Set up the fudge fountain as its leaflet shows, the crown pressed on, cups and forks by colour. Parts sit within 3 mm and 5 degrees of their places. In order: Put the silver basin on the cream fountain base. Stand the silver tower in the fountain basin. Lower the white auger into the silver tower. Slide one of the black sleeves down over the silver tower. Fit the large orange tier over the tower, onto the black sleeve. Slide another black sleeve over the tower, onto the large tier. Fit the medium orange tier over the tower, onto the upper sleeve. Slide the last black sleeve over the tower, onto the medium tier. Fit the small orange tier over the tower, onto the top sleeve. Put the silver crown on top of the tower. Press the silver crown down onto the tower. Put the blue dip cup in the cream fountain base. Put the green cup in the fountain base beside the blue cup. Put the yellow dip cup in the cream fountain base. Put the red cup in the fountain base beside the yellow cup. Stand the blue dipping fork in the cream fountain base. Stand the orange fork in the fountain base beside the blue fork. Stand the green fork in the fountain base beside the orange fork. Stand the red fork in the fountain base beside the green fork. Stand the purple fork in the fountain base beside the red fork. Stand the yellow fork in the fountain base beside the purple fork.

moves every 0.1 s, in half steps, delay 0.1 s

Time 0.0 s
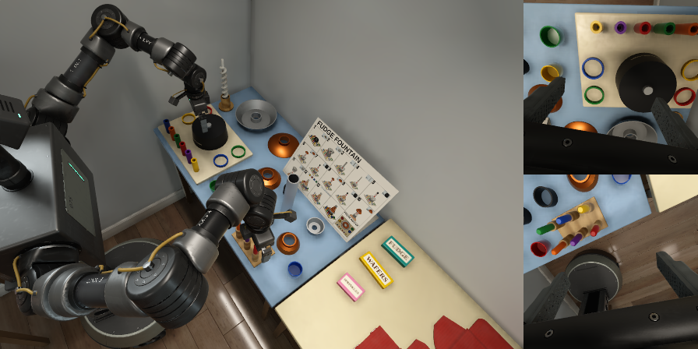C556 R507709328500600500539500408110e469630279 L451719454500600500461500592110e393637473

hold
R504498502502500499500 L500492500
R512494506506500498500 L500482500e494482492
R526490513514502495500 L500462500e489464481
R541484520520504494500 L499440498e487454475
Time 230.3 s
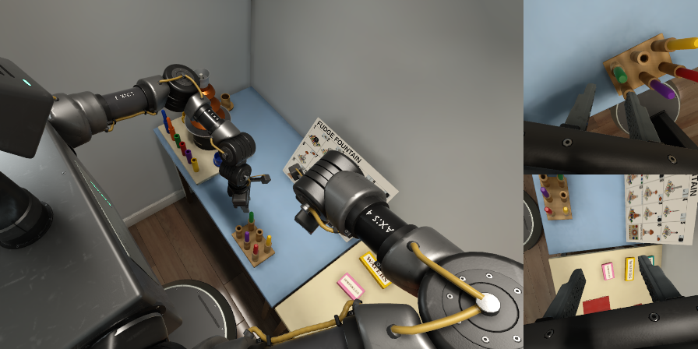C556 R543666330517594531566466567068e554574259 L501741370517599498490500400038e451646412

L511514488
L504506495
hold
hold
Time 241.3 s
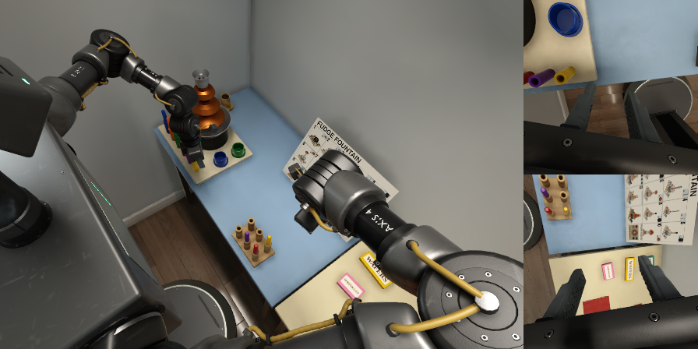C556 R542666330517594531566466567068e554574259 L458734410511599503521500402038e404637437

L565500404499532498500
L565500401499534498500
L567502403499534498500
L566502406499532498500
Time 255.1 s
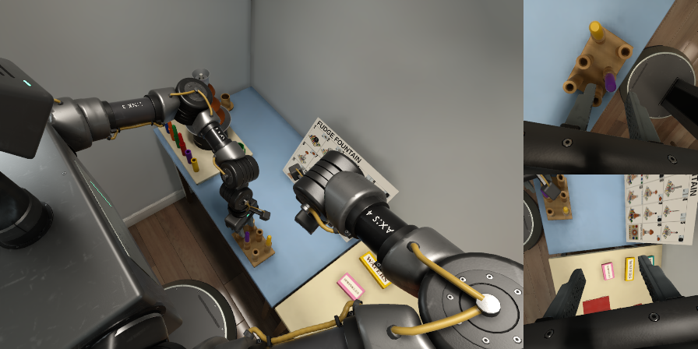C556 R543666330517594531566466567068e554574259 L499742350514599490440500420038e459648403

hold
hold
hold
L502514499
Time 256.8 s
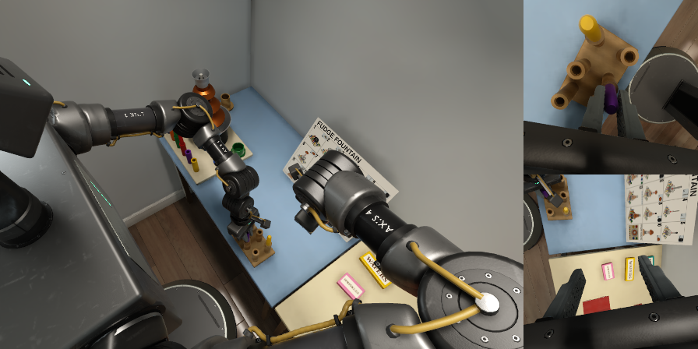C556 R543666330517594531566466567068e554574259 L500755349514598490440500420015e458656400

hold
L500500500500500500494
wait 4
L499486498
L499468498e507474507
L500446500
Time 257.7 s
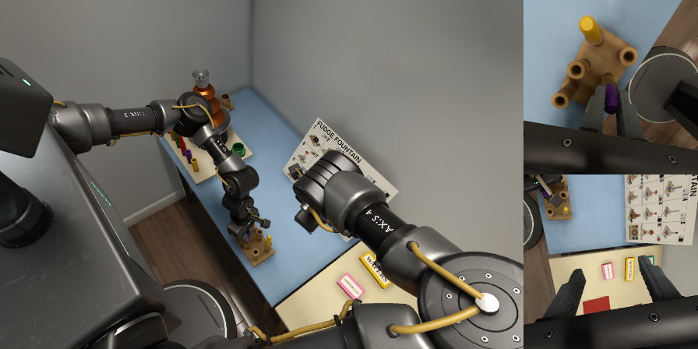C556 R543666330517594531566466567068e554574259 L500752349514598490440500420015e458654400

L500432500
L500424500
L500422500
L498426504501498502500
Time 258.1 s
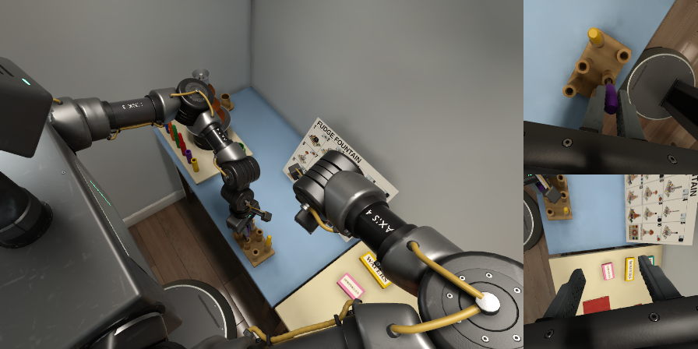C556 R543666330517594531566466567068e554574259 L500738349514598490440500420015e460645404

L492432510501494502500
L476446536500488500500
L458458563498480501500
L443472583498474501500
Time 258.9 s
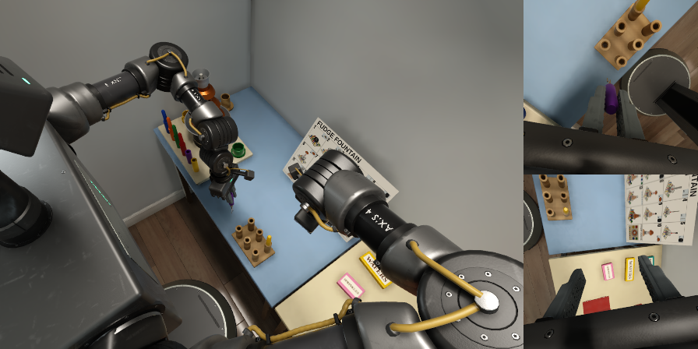C556 R542666330517594531566466567068e554574259 L483723375516598494465500406015e438633425

L433496597501470502500
L432498598501470502500
L432500598500472500500
L433500600500472500500
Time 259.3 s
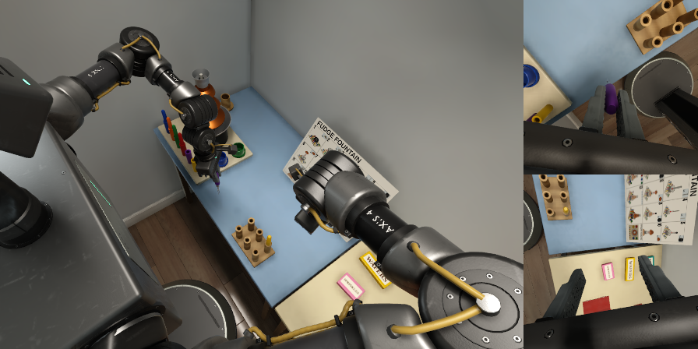C556 R543666330517594531566466567068e554574259 L469722395517598497485500401015e416631435

L433502597500472500500
L435504599500470500500
L433506597500470500500e399488509
L432508598501470502500e404486506
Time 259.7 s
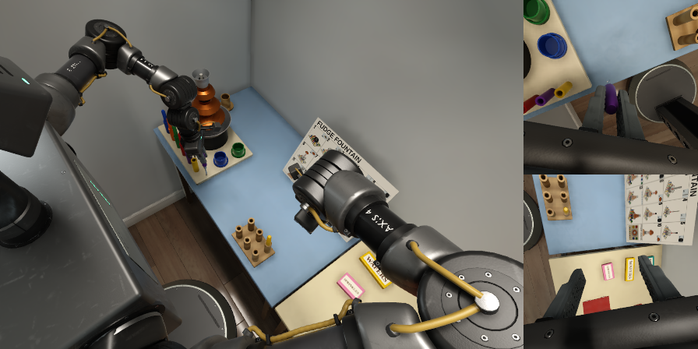C556 R543666330517594531566466567068e554574259 L456723415517598500505499400015e394629439

L433510600503470501500e412490500
L435512599502470499500e419492495
L435514596500472500500e427498492
L438518589500474500500e438498492
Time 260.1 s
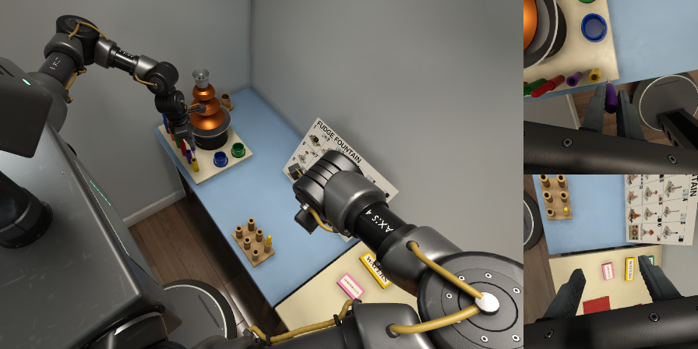C556 R543666330517594531566466567068e554574259 L442725435517598504525500403015e377628438

L447522578500476500500
L461524559503480501500
L475528537501486502500
L488524518
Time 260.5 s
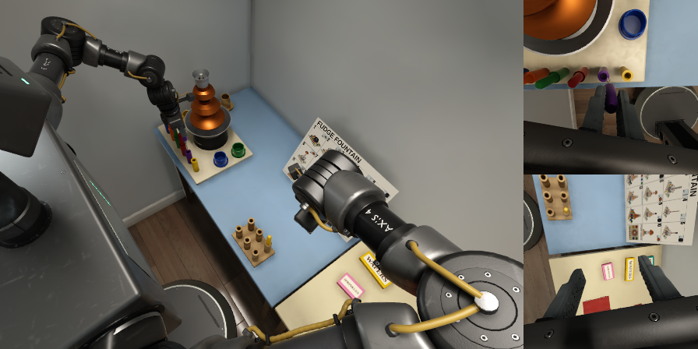C556 R542666330517594531566466567068e554574259 L434731448516599507539500408015e371629437

L496520505
hold
L502504499
hold
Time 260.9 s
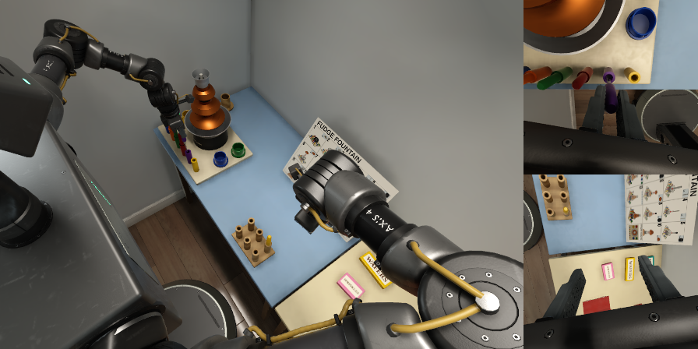C556 R543666330517594531566466567068e554574259 L433733448515599507539500408015e372630437

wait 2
L501504497501500497500
L501512497
L501522497
L502534499
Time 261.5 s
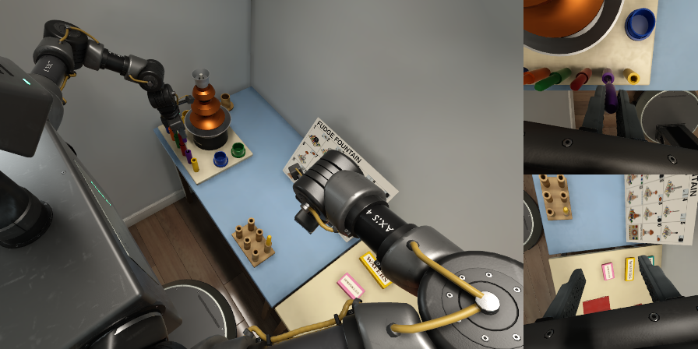C556 R543666330517594531566466567068e554574259 L433735448517598507539500408015e372631437

L500550500
L500564500
L500564500
L500554500
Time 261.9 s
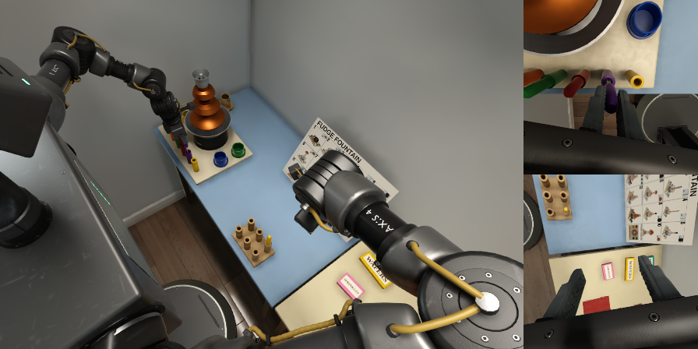C556 R543666330517594531566466567068e554574259 L433746448516598507539500408015e376638437

L499536498
L499522498
L502510499
hold
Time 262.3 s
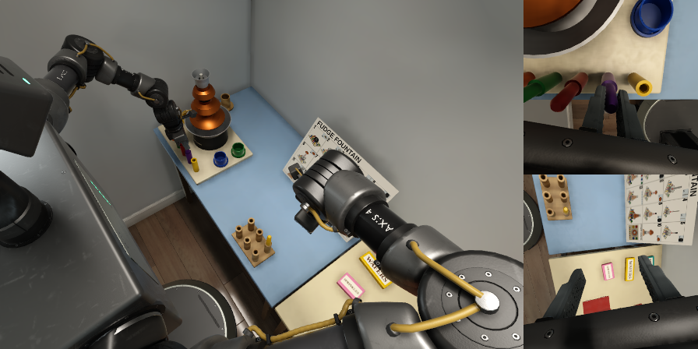C556 R543666330517594531566466567068e554574259 L433752448517598507539500408015e378641436

hold
hold
L501500502500500500500
hold
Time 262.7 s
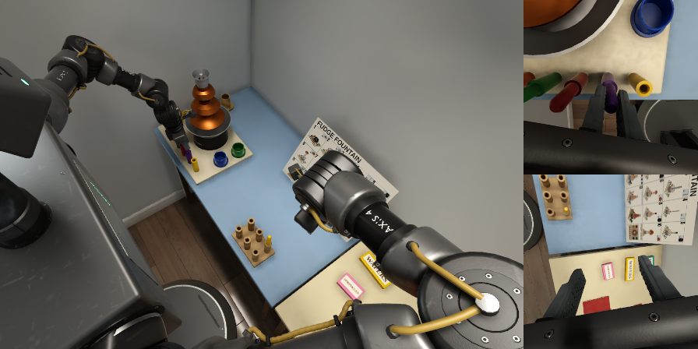C556 R542666330517594531566466567068e554574259 L434752448516598507539500408015e378641436

hold
hold
L500500500500500500516
hold
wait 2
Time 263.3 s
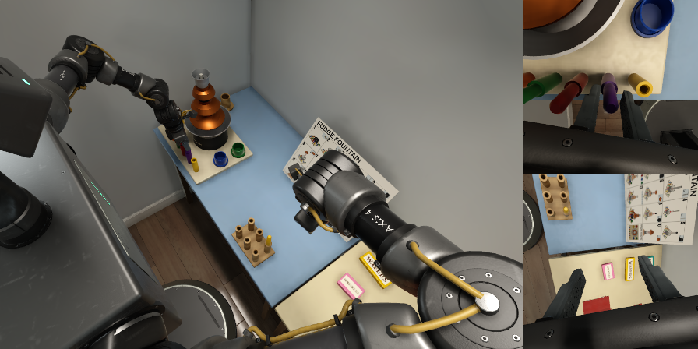C556 R543666330517594531566466567068e554574259 L434752448516598507539500408031e378641436

hold
L499492498
L498480497499500498500
L498458497
L498440497500502500507
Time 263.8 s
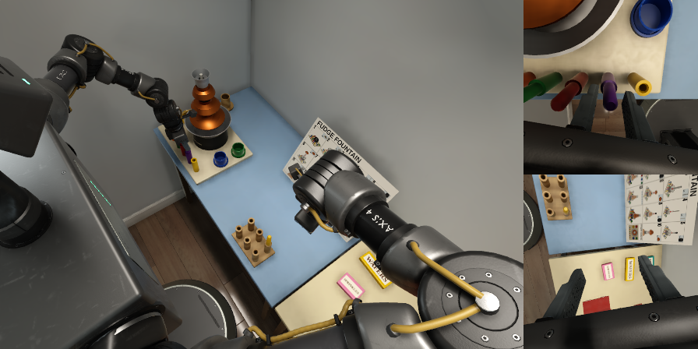C556 R543666330517594531566466567068e554574259 L433750448517598507539500408031e376638436

L509440482501506502500
L529450461499512503500
L549466437499518503500
L566474423498524501500
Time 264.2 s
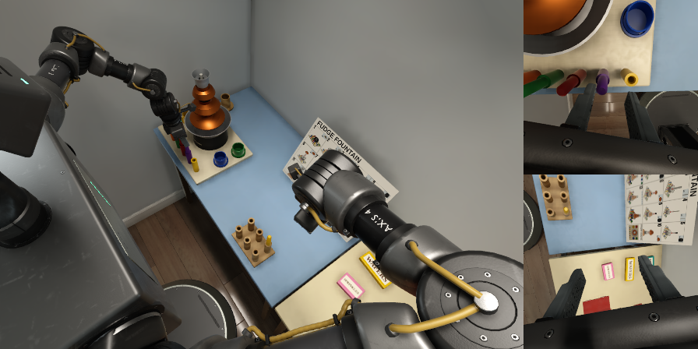C556 R542666330517594531566466567068e554574259 L437739443516598506534500406038e376634437

L575482414498526501500e572504506
L575486412499526503500e584502505
L573490413501526502500e586506501
L572492411500524500500e591508495
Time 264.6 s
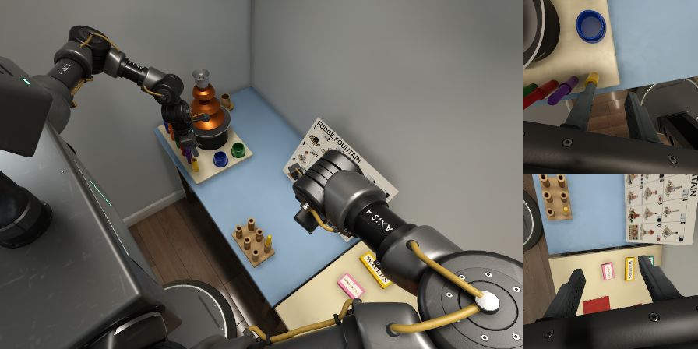C556 R543666330517594531566466567068e554574259 L451735426516599503517500401038e391635438

L574494410498526501500e594512491
L573496413498526501500e599510485
L577498410500526500500e603514477
L578498412500526500500
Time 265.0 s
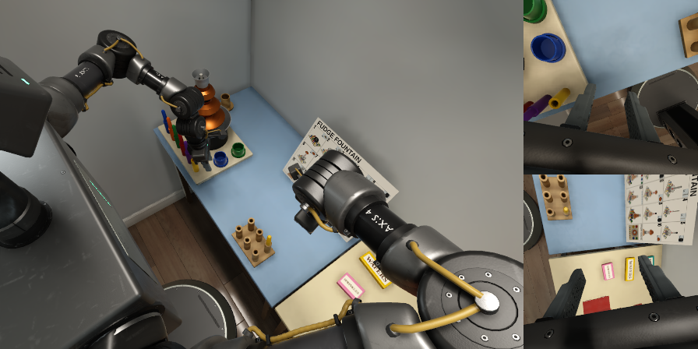C556 R542666330517594531566466567068e554574259 L466734408516599500499500400038e412637435

L575500412498524501500
L575500412498526501500
L575500412500526500500
L573502413500526500500
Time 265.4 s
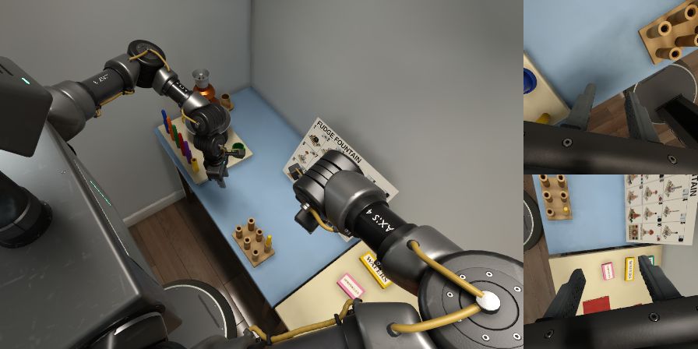C556 R543666330517594531566466567068e554574259 L482734390515599497481500402038e432640427

L573504413499524498500
L575506412499524498500e590504437
L575506412499526498500e589502431
L576508413501526497500e582506426
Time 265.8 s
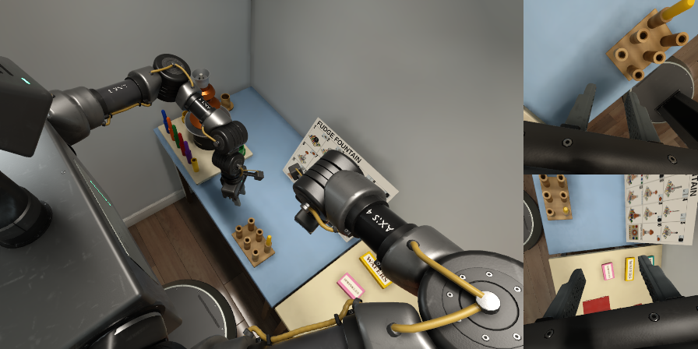C556 R543666330517594531566466567068e554574259 L497735372515599494464499407038e450641415

L575510414501526497500e573512423
L573514416499524498500
L564516424499522498500
L553520436499520498500
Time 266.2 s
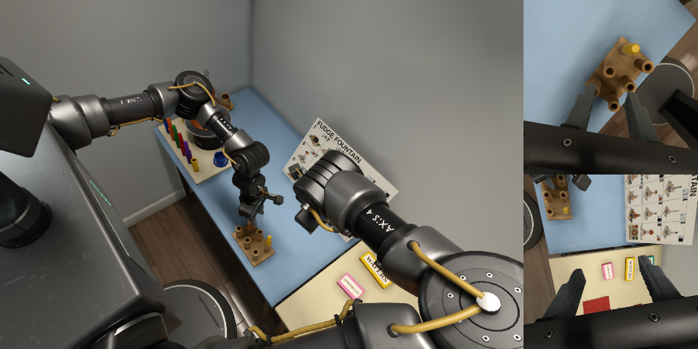C556 R543666330517594531566466567068e554574259 L512738355514599491448500415038e464644399

L537520455501514497500
L522518475501508497500
L509512489
L502506499500502500500
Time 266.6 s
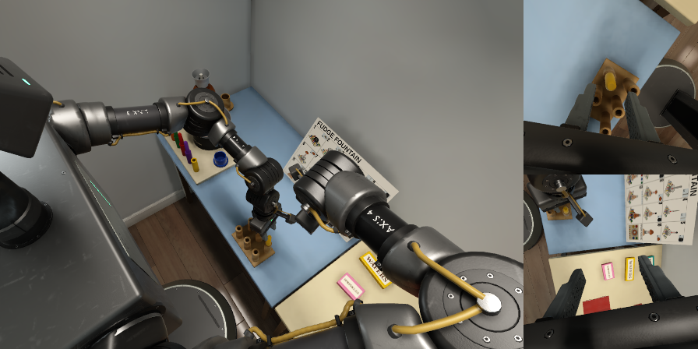C556 R543666330517594531566466567068e554574259 L519742347514598490441500419038e468646391

hold
hold
hold
L501508497
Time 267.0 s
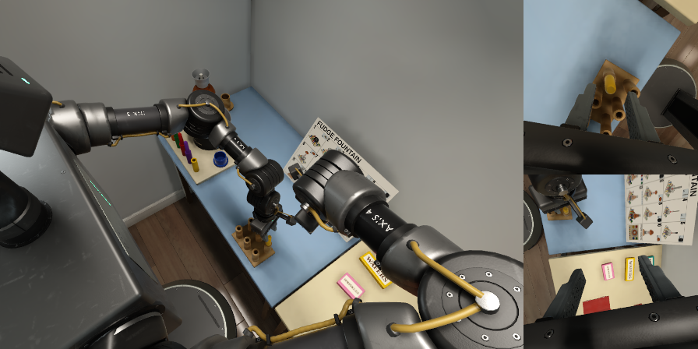C556 R543666330517594531566466567068e554574259 L519742347514598490440500420038e468646391

L501518497
L501534497
L503544498
L503546498
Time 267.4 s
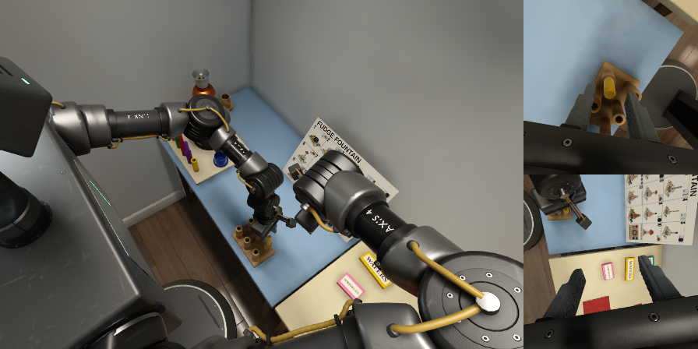C556 R543666330517594531566466567068e554574259 L519748346514598490440500420038e468650388

L503540498
L502528499
L502518499
hold
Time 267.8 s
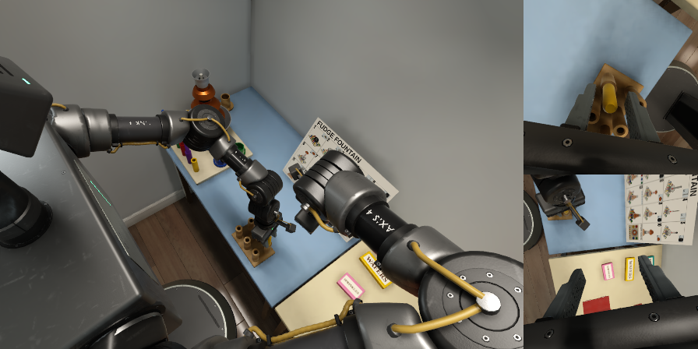C556 R543666330517594531566466567068e554574259 L520754346514598490440500420038e468654385

hold
hold
L498500501500500500471
hold
hold
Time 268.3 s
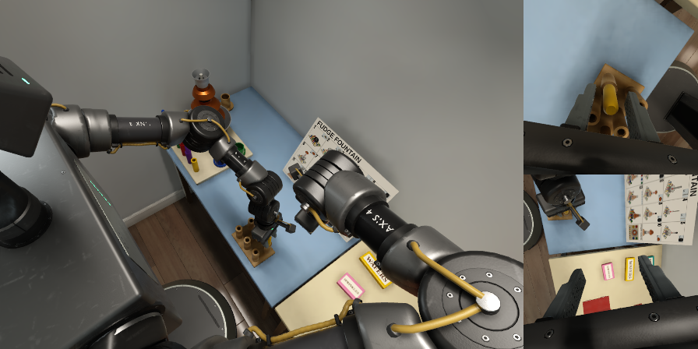C556 R543666330517594531566466567068e554574259 L520755346514598490440500420032e468654385

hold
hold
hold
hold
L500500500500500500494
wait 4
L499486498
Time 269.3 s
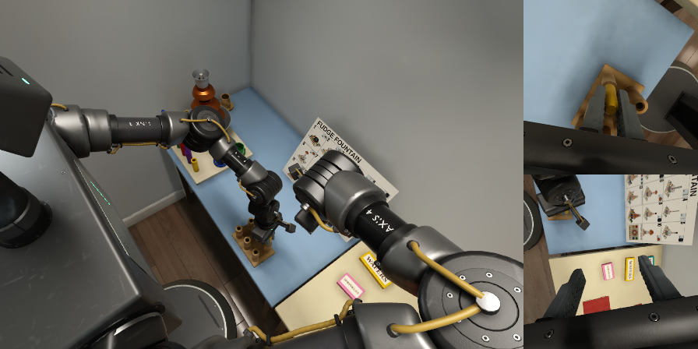C556 R543666330517594531566466567068e554574259 L520755346514598490440500420015e468654385

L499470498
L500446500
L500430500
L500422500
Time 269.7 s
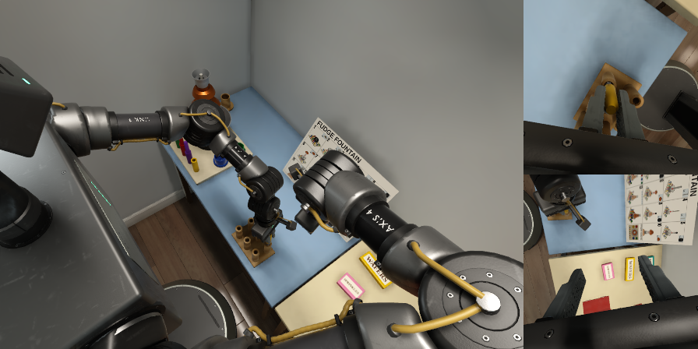C556 R543666330517594531566466567068e554574259 L519745346515598490440501420016e469648389

L498424501
L498426504500498500500
L492432510498494501500
L472446534498488501500
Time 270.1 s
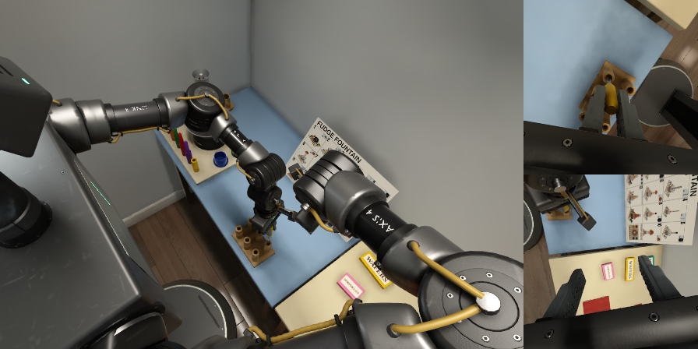C556 R543666330517594531566466567068e554574259 L519730347515598490442500419015e469639394

L451460559500480500500
L433472578500474500500
L424480587500472500500
L420488592498472501500
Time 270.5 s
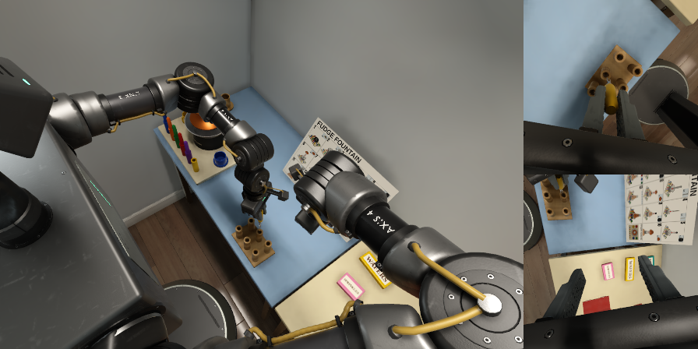C556 R543666330517594531566466567068e554574259 L507724361516598492456500410015e458636409

L422492588499472503500
L422494588501470502500
L425496588500470500500e411488564
L422498591500470500500
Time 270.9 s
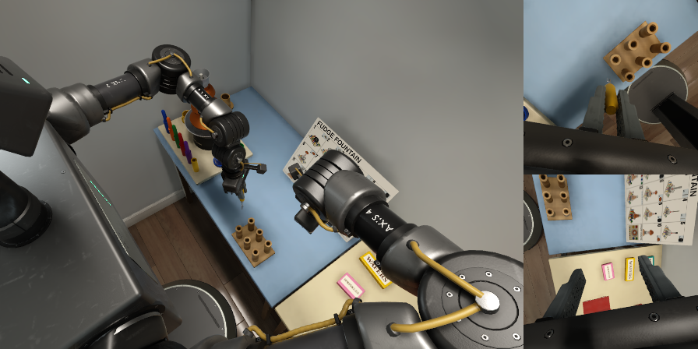C556 R543666330517594531566466567068e554574259 L491723379517598496475500403015e440634424

L422500591500472500500
L418502593501472502500
L420504592501472502500
L422504591500470500500
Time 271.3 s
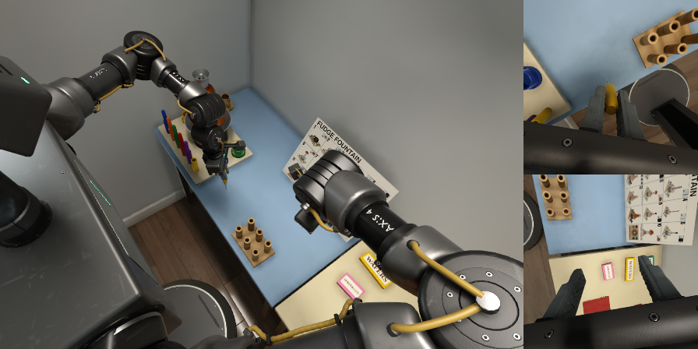C556 R542666330517594531566466567068e554574259 L475723397518598499495500400015e419633434

L422506588500470500500
L423506590500472500500
L422510591500472500500e395490514
L422512591500472500500e401488508
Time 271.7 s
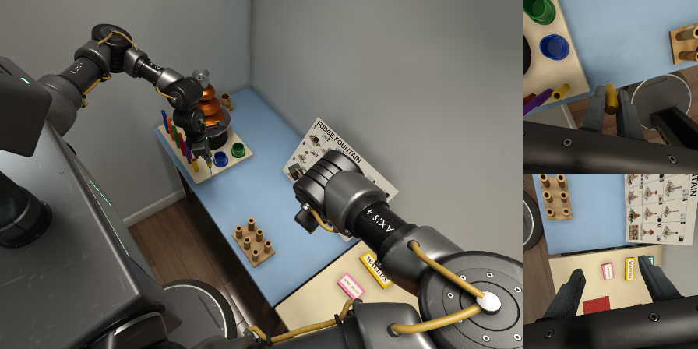C556 R543666330517594531566466567068e554574259 L459724416518598502515500401015e397632439

L422514588500470500500
L429518581500472500500
L437522570501476502500
L454526553501482502500
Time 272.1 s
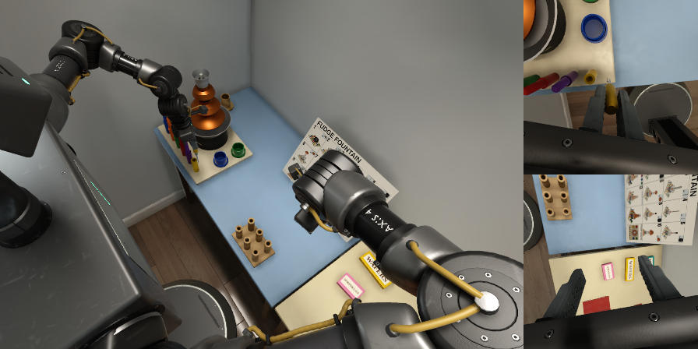C556 R542666330517594531566466567068e554574259 L445728432517598506534500406015e380631438

L471526535500488500500
L487524516500492500500
L496520505
L500512500
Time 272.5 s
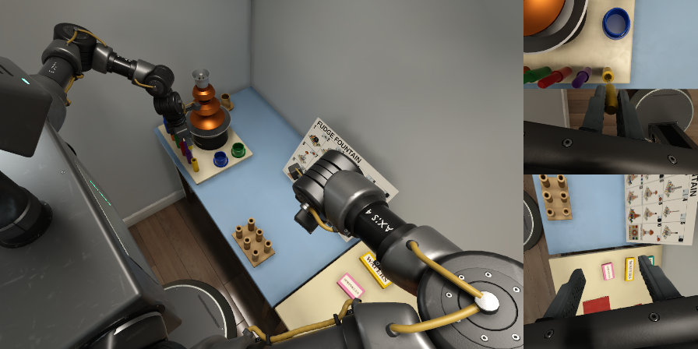C556 R543666330517594531566466567068e554574259 L441733437516599506540500408015e377633438

hold
hold
L504504499
L506510498503500501500
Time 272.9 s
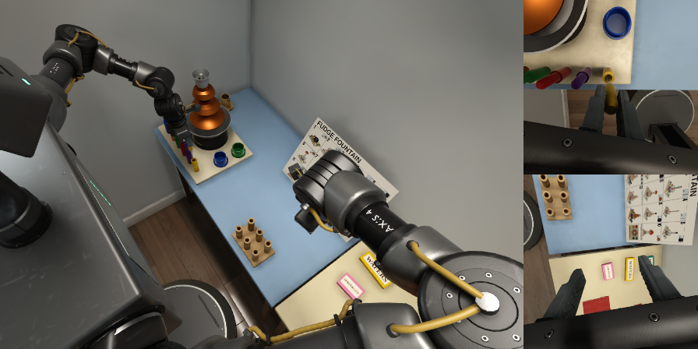C556 R542666330517594531566466567068e554574259 L441734437516598507540500408015e377634438

L504524499
L500538500
L500554500
L500564500
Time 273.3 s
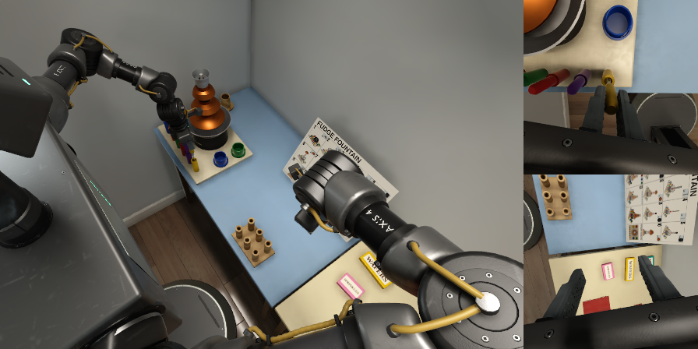C556 R543666330517594531566466567068e554574259 L442741437515599508540501408015e380638437

L500560500e518530495
L500550500e517522496
L500532500
L502522499
